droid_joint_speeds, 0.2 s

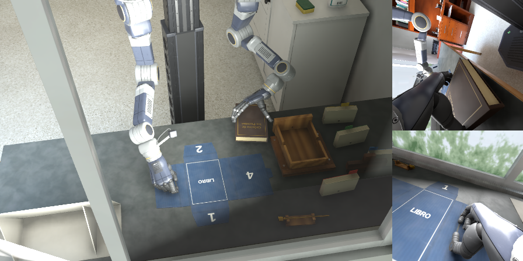R joints -14 4 30 80 31 -50 -14, 497 -201 -3, 7 42 -91, 99 -14 1, 12, tips 18 28 106, 17 66 107, 6 43 75, -10 40 66, -21 39 60. L joints -16 -19 32 103 61 -88 -139, 319 156 48, 53 -23 -82, 35 94 -4, 96, tips 14 31 112, 21 -120 116, 4 -116 121, -12 -114 118, -28 -111 98. Torso joints 654. Base. Camera 1387 -356 1285, -65 17 -74, 28 96 -3

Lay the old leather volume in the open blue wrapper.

[0.03, -0.18, 0.02, 0.14, 0.13, -0.03, -0.08, 0.86, 0.000, 0.000, 0.000, 0.000, 0.000, 0.000, 0.000, 0.000, 0.000, 0.000, 0.000, 0.000, 0.000, 0.000, 0.000, 0.00, 0.00, 0.00, 0.00, 0.00, 0.00, 0.00, 0.00, 0.003, -0.125, 0.046, 0.000, 0.062, 0.022, 0.000, 0.019, -0.003, 0.000, 0.000, 0.000, 0.000, 0.006, 0.003, 0.000, 0.000, 0.000, 0.00]
